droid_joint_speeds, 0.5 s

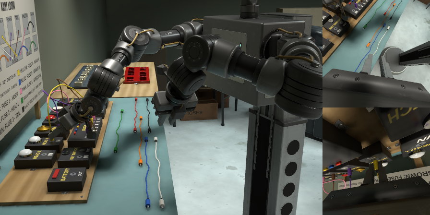R joints 93 -13 -130 48 -76 -20 18, 729 -134 70, 58 -51 -63, 66 75 0, 12. L joints 85 54 -71 118 -68 23 68, 457 189 181, -4 -64 -76, -100 6 0, 23. Torso joints 709. Base. Camera 883 1103 536, -39 -87 -30, -91 41 -1

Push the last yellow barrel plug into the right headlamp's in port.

[0.01, 0.00, 0.01, 0.01, -0.01, 0.00, 0.00, 1.00, 0.00, 0.00, 0.00, 0.00, 0.00, 0.00, 0.00, 0.80, -0.001, 0.000, 0.000, 0.000]
